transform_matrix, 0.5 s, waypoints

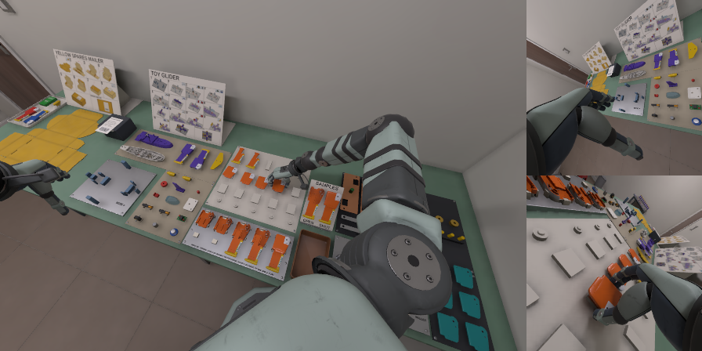R 478 -339 30, 1 4 -100, 69 72 4, 49, tips 13 7 105, 20 69 106, 5 69 106, -8 34 52. L 520 212 389, 0 0 -100, -100 0 0, 81, tips 13 10 103, 18 -89 104, 3 -89 105, -11 -90 102. Base. Head -31 54. Camera 117 -40 748, 50 -30 -81, -52 -85 0
right matrix: -0.719 0.695 0.010 0.478 0.695 0.718 0.042 -0.339 0.022 0.038 -0.999 0.030; gripper: 0.049; thumb: 0.013 0.007 0.105; index: 0.020 0.069 0.106; middle: 0.005 0.069 0.106; ring: -0.008 0.034 0.052
left matrix: 0.000 -1.000 -0.002 0.520 -1.000 0.000 0.001 0.212 -0.001 0.002 -1.000 0.389; gripper: 0.081; thumb: 0.013 0.010 0.103; index: 0.018 -0.089 0.104; middle: 0.003 -0.089 0.105; ring: -0.011 -0.090 0.102
base: 0.000 0.000 0.000
head: -0.549 0.948

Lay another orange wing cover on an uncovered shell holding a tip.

right matrix: -0.694 0.720 0.008 0.427 0.719 0.693 0.046 -0.277 0.027 0.038 -0.999 0.054; gripper: 0.035; thumb: 0.013 0.011 0.105; index: 0.020 0.068 0.105; middle: 0.005 0.068 0.105
left matrix: 0.000 -1.000 -0.001 0.520 -1.000 0.000 0.000 0.212 0.000 0.001 -1.000 0.389
